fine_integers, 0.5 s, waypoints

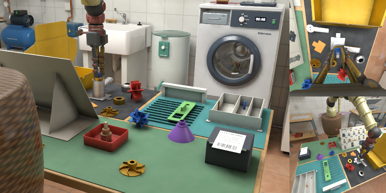R 812 -33 121, 1 0 -100, 100 -10 1, 23. Base. Camera -450 -507 491, 92 19 -34, 21 -98 2
81185,-3287,12104,23212,21036,106,2251,0,0,0

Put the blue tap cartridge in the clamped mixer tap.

81233,-3293,11701,23107,21026,250,38,5,7,0
